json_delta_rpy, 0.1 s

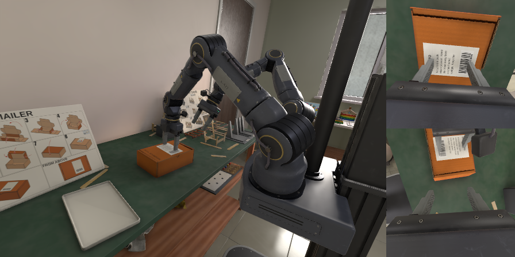R 478 -96 185, 28 37 -89, 94 -27 19, 70. L 550 43 95, 3 0 -100, -98 19 -3, 70. Base. Camera 31 728 461, 48 -82 -30, -85 -53 9

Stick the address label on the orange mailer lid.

{"right": {"position": {"x": -0.4, "y": -0.2, "z": 0.2}}, "left": {"position": {"x": -0.8, "y": 8.0, "z": 15.3}, "rotation": {"roll": -1.1, "pitch": -0.1, "yaw": 0.0}}}
